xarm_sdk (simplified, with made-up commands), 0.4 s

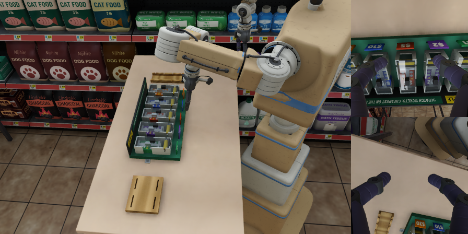R 325 -190 177, 0 0 -100, -70 71 1, 54, tips 0 -36 146, 0 35 146. L 370 199 160, 12 7 -99, -50 86 1, 66, tips 0 42 146, 0 -41 147. Base. Camera -189 956 1051, 44 -53 -72, -80 -59 -6
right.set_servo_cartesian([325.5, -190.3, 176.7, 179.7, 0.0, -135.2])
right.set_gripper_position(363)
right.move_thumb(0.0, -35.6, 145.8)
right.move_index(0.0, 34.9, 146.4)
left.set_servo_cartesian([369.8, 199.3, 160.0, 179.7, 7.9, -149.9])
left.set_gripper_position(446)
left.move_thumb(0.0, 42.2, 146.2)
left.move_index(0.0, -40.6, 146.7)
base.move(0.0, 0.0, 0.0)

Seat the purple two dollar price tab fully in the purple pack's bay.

right.set_servo_cartesian([325.6, -188.4, 177.0, 179.7, -0.1, -135.2])
right.set_gripper_position(365)
right.move_thumb(0.0, -35.1, 145.8)
right.move_index(0.0, 35.7, 146.4)
left.set_servo_cartesian([361.9, 272.0, 103.6, 179.7, 0.9, -149.8])
left.set_gripper_position(321)
left.move_thumb(0.0, 34.9, 145.7)
left.move_index(0.0, -31.9, 146.2)
